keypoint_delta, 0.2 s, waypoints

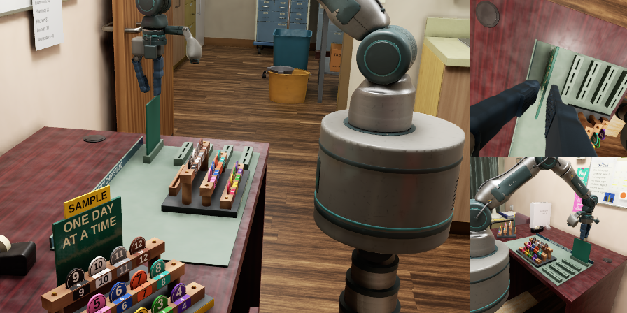R -215 416 1647, 0 100 0, 99 0 -14, 16. Base. Camera 616, 1 35 94, 100 -3 0

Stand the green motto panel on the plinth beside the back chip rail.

R499506501 B500500500
